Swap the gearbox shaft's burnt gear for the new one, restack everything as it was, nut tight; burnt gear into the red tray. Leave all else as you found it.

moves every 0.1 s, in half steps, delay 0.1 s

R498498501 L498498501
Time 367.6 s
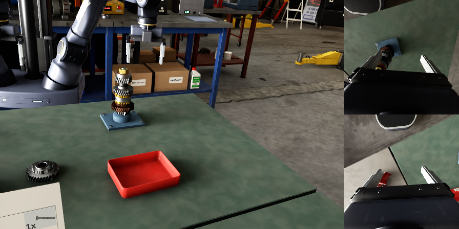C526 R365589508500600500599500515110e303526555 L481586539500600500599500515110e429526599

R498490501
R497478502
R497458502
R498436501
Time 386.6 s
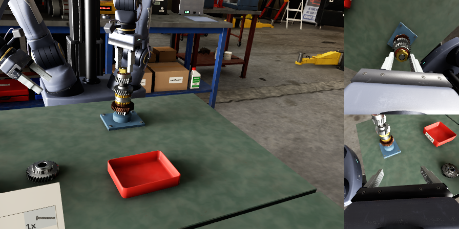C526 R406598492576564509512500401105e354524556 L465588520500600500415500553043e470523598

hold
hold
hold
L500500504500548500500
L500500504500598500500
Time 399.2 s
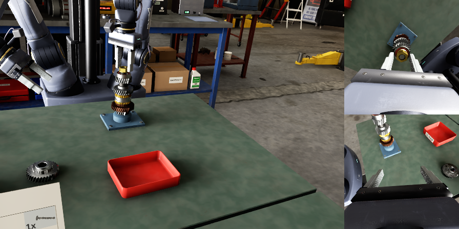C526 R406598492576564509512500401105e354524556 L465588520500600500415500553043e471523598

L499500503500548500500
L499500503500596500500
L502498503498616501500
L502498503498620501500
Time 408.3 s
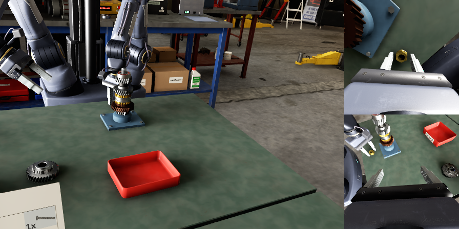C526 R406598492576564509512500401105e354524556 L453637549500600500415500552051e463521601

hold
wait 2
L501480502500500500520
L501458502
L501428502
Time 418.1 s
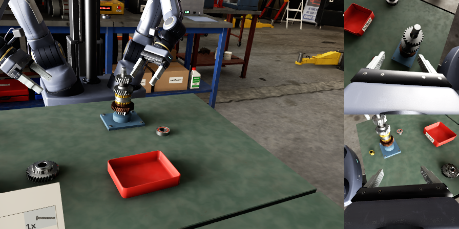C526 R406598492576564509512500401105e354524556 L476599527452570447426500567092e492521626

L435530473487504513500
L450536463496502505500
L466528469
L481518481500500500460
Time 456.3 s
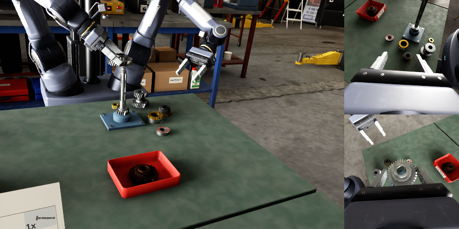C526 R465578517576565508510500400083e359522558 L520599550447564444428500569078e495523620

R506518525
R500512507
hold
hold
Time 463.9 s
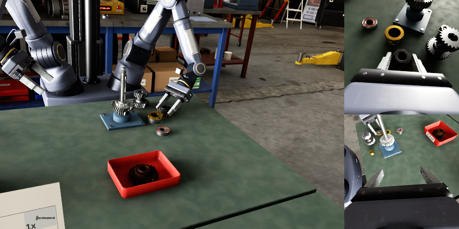C526 R407599493576564509511500401105e349525557 L502637545447564445428500569056e502531600

hold
L499498503
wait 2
L501480502
L501458502
L498426501
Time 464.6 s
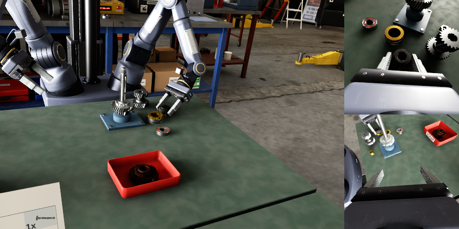C526 R407599493576564509511500401105e349525557 L502634545447564445428500569056e500529603

L498404501
L499392503
L498390501
L496390498
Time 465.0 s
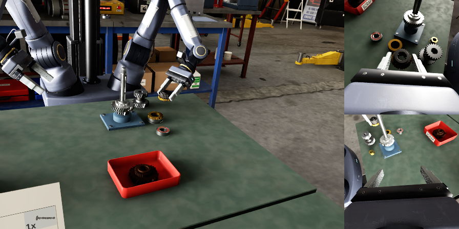C526 R407599493576564509511500401105e349525557 L502614545447565445428500569056e493522621

L490392495
L481394489
L469400482
L453412471
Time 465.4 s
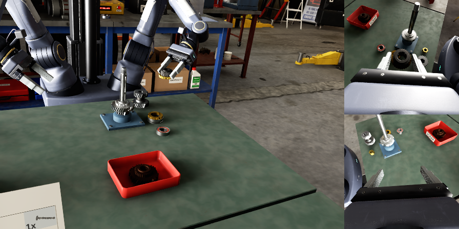C526 R407599493576564509511500401105e349525556 L499592543447565445428500569056e490520635

L439424461
L425444453
L417466449
L414484444
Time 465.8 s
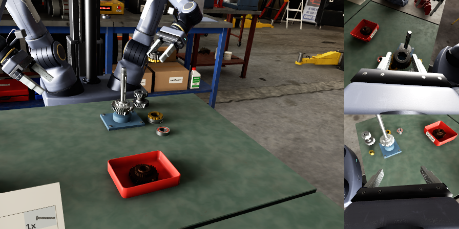C526 R407599493576564509511500401105e349525556 L485578534447565445428500569056e489520636

L414492444
L419502447
L429512455
L454522473e480496465
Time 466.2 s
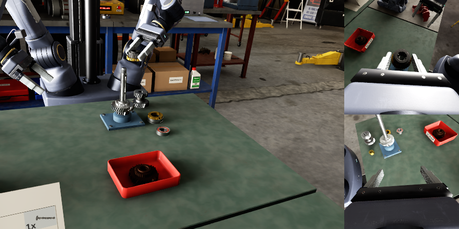C526 R407599493576564509511500401105e349525556 L469577523447565445428500569056e487519630

L478526488
L497516499
hold
L502500503
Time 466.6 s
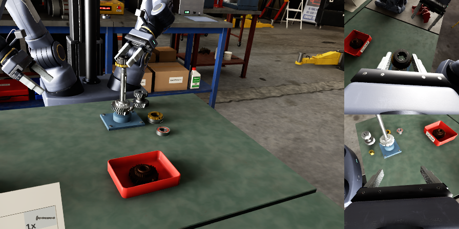C526 R407599493576564509511500401105e349525557 L463582518447564445428500569056e484519625

hold
L499500503
L501512502
L502526503
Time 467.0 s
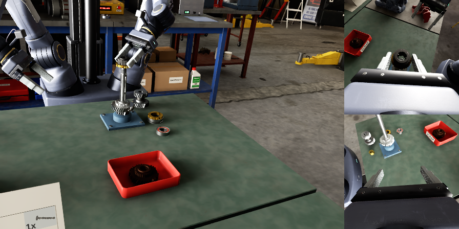C526 R407599493576564509511500401105e349525557 L463582518447564445428500569056e484519625

L502540503
L499548503
L499554503
L499562503
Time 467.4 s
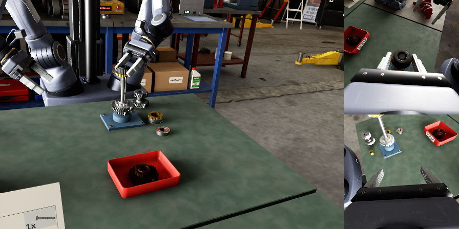C526 R407599493576564509511500401105e349525557 L463594518447564445428500569056e484519620

L501572502
L501576502
L502572503
L500558504
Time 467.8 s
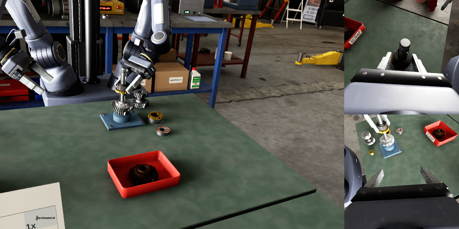C526 R407599493576564509511500401105e349525557 L463610518447564445428500569056e486521610

L500542504
L499528503
L499512503
hold
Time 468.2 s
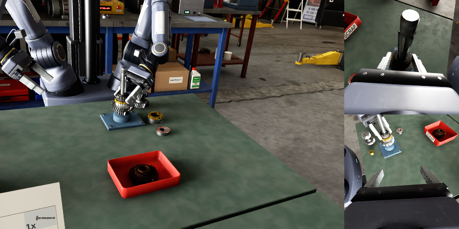C526 R407599493576564509511500401105e349525557 L463616518447564445428500569056e487523606

L502500503
hold
L501502502500500500522
hold
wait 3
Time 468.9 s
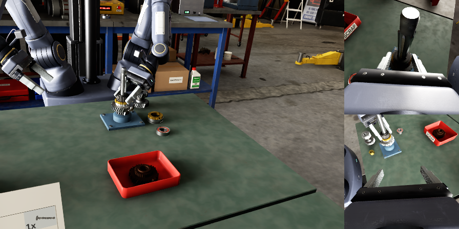C526 R407599493576564509511500401105e349525556 L463617518447564445428500569067e487523606

L499498503
hold
hold
hold
L510490512500500500503
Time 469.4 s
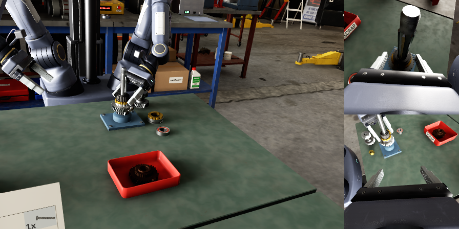C526 R407599493576564509511500401105e349525557 L463617519447564445428500569078e487523606

L524480527
L543470541
L561468547
L578490540
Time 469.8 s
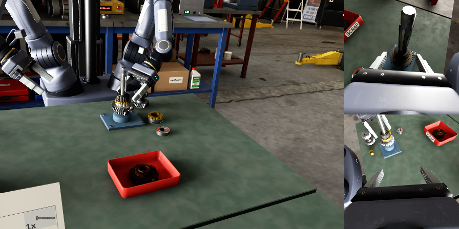C526 R407599493576564509511500401105e349525557 L470612524447564445428500569081e489521615

L592518524
L591542508
L582554502
L562560501
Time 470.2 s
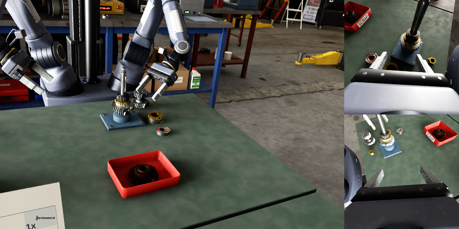C526 R407599493576564509511500401105e349525556 L488617529447564445428500569081e495525609

L539556501e523526450
L517536501e510516467
L506514501
hold
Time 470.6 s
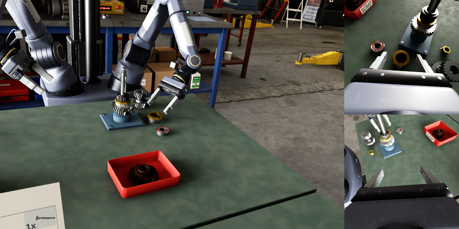C526 R407599493576564509511500401105e349525557 L496627529447564445428500569081e498529602

hold
L498498501
hold
L497502499
L492518495
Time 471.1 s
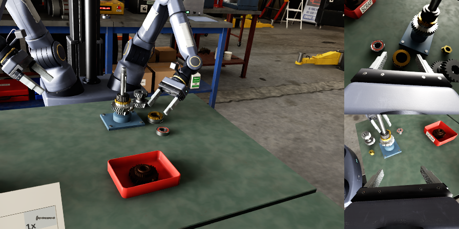C526 R407599493576564509511500401105e349525557 L496627528447564445428500569081e498529602

L485536491
L487542491
L493538497
L498522501
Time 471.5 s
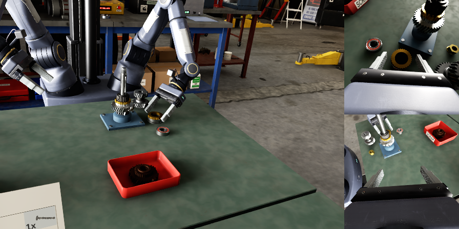C526 R407599493576564509511500401105e349525557 L493635526447564445428500569081e501533595

hold
L501498502499500498500
L501498502499500498460
L499498503500500500460
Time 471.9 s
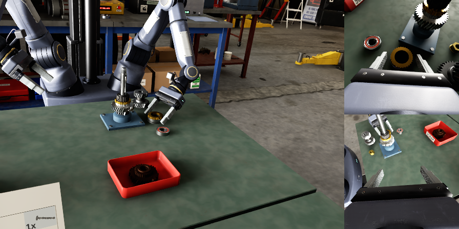C526 R407599493576564509511500401105e349525557 L494636527447564444428500569081e501533595

L499498503500500500460
L500498500500500500460
L500498500500500500460
L498498501500500500490
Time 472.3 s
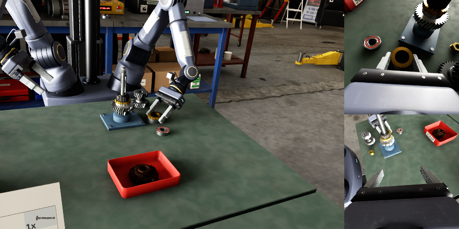C526 R407599493576564509511500401105e349525557 L494636526447564445428500569059e501533595

L499498503500500500490
L499498503498500501490
hold
L499498503500500500500
hold
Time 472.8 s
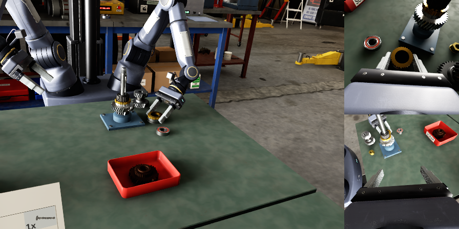C526 R407599493576564509511500401105e349525557 L494636527447564444428500569059e501533595

hold
L500498500
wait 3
L499480503
L499458503
